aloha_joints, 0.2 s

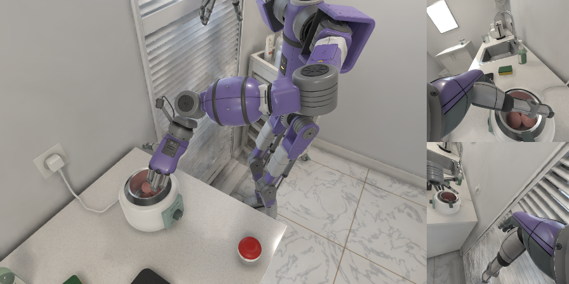R joints 161 23 -103 123 -71 75 -85, 294 10 1328, 0 0 -100, 100 0 0, 96, tips 15 -12 123, 21 106 124, 4 106 125, -13 107 122. L joints 107 59 -113 87 53 -63 107, 568 411 1078, 25 -11 -96, -51 -86 -4, 67, tips 87 15 97, 21 -64 126, 4 -71 125, -12 -58 121. Torso joints 537. Camera 522 907 1675, -15 -70 -70, -98 22 0
[1.869, 1.027, -1.975, 1.511, 0.922, -1.105, 1.860, 0.70, 0.087, 0.015, 0.097, 0.021, -0.064, 0.126, 0.004, -0.071, 0.125, -0.012, -0.058, 0.121, 2.804, 0.398, -1.805, 2.146, -1.236, 1.311, -1.488, 1.00, 0.015, -0.012, 0.123, 0.021, 0.106, 0.124, 0.004, 0.106, 0.125, -0.013, 0.107, 0.122, 0.537]

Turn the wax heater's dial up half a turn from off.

[1.885, 1.148, -1.947, 1.474, 1.119, -0.967, 1.601, 0.70, 0.087, 0.015, 0.098, 0.021, -0.064, 0.126, 0.004, -0.071, 0.125, -0.012, -0.058, 0.121, 2.801, 0.398, -1.808, 2.146, -1.238, 1.309, -1.488, 1.00, 0.015, -0.012, 0.123, 0.021, 0.106, 0.124, 0.004, 0.106, 0.125, -0.013, 0.107, 0.122, 0.538]
